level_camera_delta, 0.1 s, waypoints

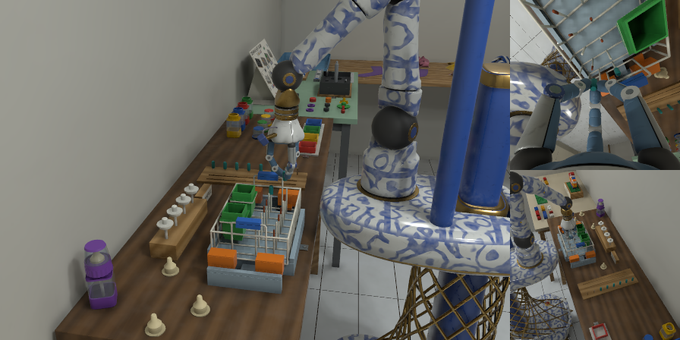R 76 510 1128, 0 100 1, -30 -1 95, 5, tips 0 -14 147, 8 6 146, -6 4 145. Base. Camera 686, 0 41 91, 100 1 0

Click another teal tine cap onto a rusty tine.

R500525493499499500495t500511495i489489492m510493493 B500500499
